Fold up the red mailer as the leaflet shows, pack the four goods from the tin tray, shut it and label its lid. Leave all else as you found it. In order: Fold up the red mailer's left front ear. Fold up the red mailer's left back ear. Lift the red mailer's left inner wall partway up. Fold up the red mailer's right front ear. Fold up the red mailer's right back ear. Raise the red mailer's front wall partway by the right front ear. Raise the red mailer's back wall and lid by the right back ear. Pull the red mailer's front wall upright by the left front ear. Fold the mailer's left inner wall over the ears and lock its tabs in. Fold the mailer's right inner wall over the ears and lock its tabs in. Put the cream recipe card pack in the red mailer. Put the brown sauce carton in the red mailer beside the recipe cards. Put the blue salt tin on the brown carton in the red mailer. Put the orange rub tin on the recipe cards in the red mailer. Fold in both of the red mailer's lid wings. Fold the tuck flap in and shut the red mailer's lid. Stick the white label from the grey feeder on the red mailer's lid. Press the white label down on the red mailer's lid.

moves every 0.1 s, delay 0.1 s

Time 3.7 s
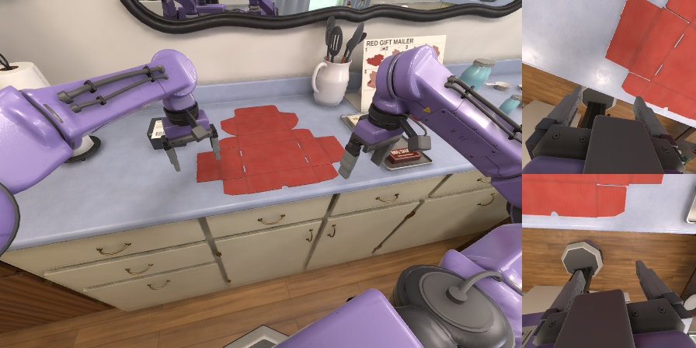C547 R561591335500600500591500541094e619573287 L457595346500600500591500541094e436535264

hold
R500497500 L500497500
R500490500e500491500 L500490500e500491500
R500480500e500482501 L500480500e500481500
R500471500e500473501 L500471500e500472500
R500467499e499469501 L500467499e500469500
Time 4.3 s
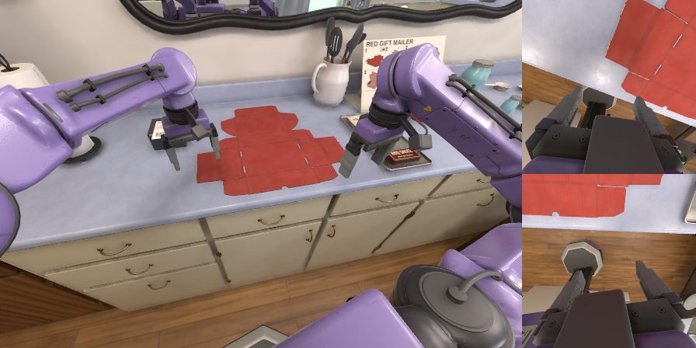C547 R561590335500600500591500541094e619573287 L457594346500600500591500541094e436535264

R500468499e500469501 L500469499e500470500
R499475500e501471498 L500475500e500472500
R499484500 L500485500
L500493500
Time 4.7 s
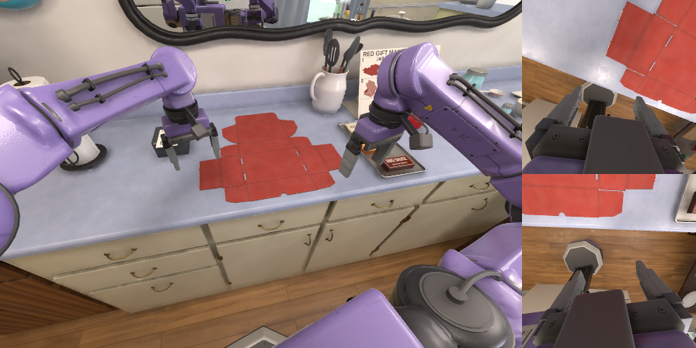C546 R561590335500600500591500541094e619573288 L458594346500600500591500541094e436535265

hold
hold
hold
B500500496
B500500489
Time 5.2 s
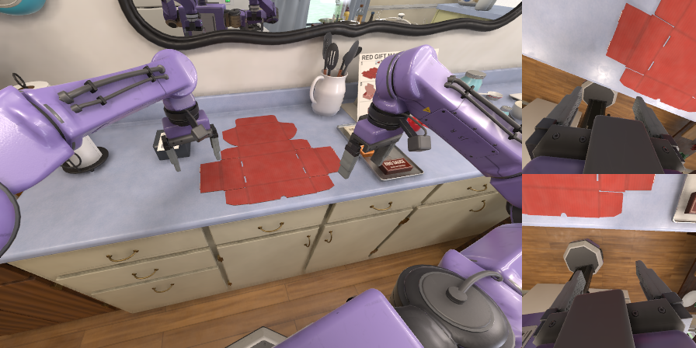C547 R561591335500600500591500541094e619573287 L458595346500600500591500541094e436535264

B500500479
R502500500 B500500470
B500500462
B500500454
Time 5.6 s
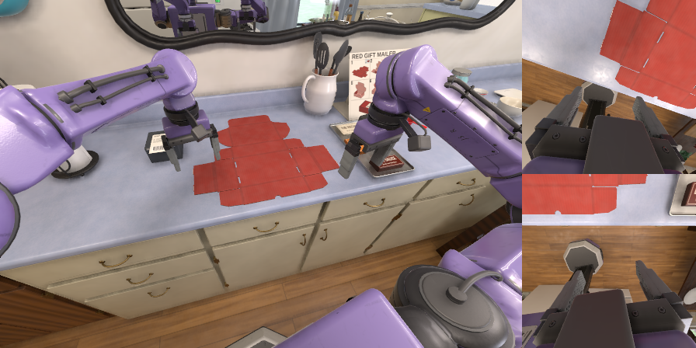C547 R561591335500600500591500541094e619573287 L458595346500600500591500541094e436535264

R501500499 L501500500 B500500447
B500500440
B500500434
L501499500 B500500428
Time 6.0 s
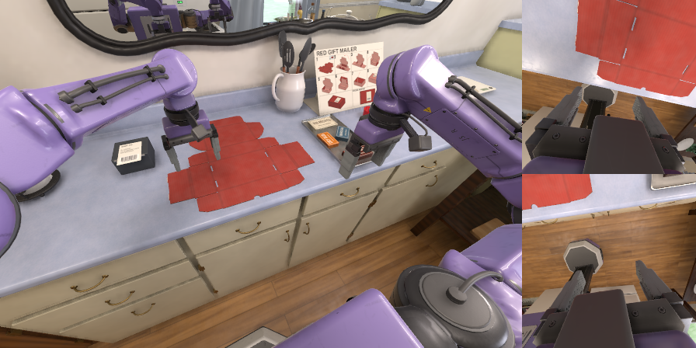C547 R561591335500600500591500541094e619572287 L458595346500600500591500541094e436535264

R501499499 L501499500 B500500422
B500500418
R501499499 L501500500 B500500415
B500500413
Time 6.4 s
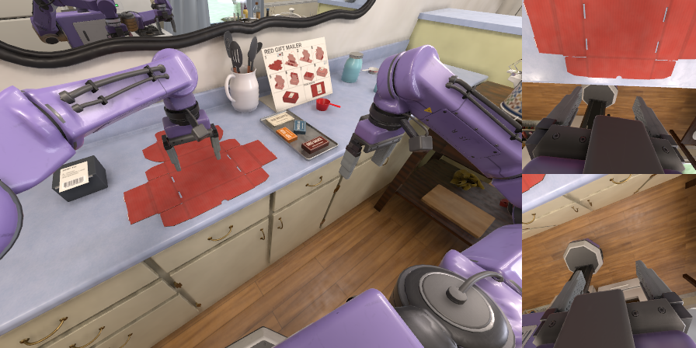C547 R561591335500600500591500541094e619572286 L458595346500600500591500541094e436535264

B500500410
B500500409
B500500409
B500500410
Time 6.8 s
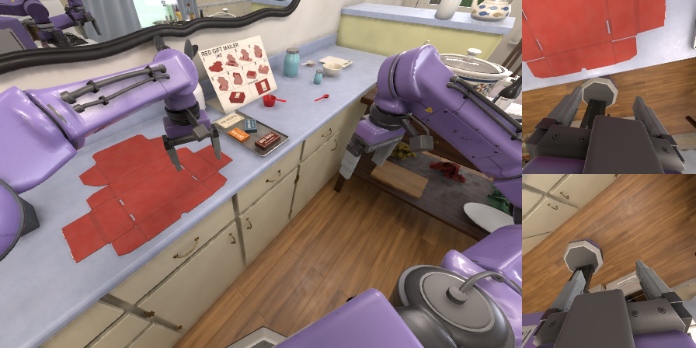C547 R561591335500600500591500541094e619572286 L458595346500600500591500541094e437535265

L500499499 B500500411
B500500414
B500500417
B500500421
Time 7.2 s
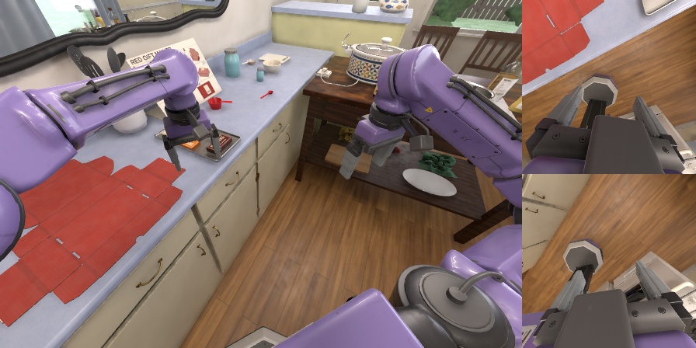C547 R561591335500600500591500541094e621572283 L458595346500600500591500541094e438535267

B500500426
B500500433
R499500500 B500500439
B500500446
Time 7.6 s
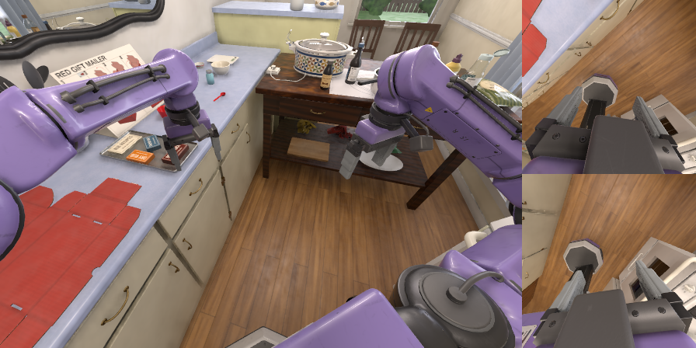C547 R561591335500600500591500541094e619572286 L458595346500600500591500541094e436535265

L498500499 B500500453
R499500500 B500500461
B500500469
B500500477
